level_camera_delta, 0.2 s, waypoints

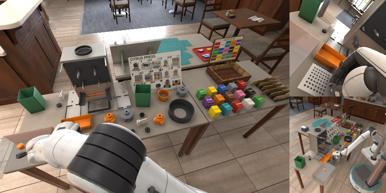R -408 737 338, 0 100 7, -18 -7 98, 1, tips 21 55 176, 34 75 178, 8 78 177, -14 58 81, -31 59 74. Base. Camera 827, 0 74 67, 100 0 0

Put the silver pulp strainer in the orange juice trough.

R510460520502502501499t502517494i497490496m500493497r499502498l500501498 B500499500
